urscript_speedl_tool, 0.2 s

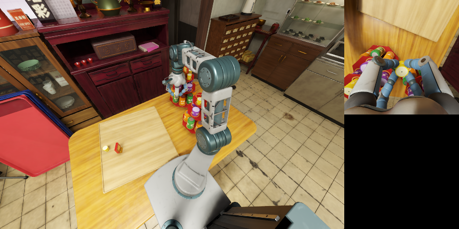R 28 512 589, 0 100 0, 1 0 100, 27, tips 0 -22 157, 22 0 157, 0 25 157, -24 0 157. Base. Camera 1545, 0 78 63, 100 0 0

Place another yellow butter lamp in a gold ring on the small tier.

speedl(in_tool([-0.228, 0.011, -0.081, 0.00, 0.00, 0.00]), a=5)
rq_move(235)
set_thumb([0.000, 0.000, 0.000])
set_index([0.000, 0.000, 0.000])
set_middle([0.000, 0.000, 0.000])
set_ring([0.000, 0.000, 0.000])
set_base([0.000, 0.000, 0.00])
